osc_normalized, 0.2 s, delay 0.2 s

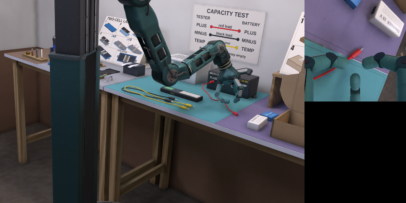R 481 241 46, 29 -44 -85, -50 -83 26, 27, tips 0 -22 137, 19 11 136, -19 11 136. Base. Camera 354 -1216 512, -14 94 -32, 98 17 7

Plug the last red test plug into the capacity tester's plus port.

[0.031, -0.048, -0.083, 0.001, -0.001, -0.026, 0.72, 0.000, 0.008, -0.009, -0.016, -0.011, -0.012, 0.014, -0.010, -0.012, 0.000, 0.000, 0.000]
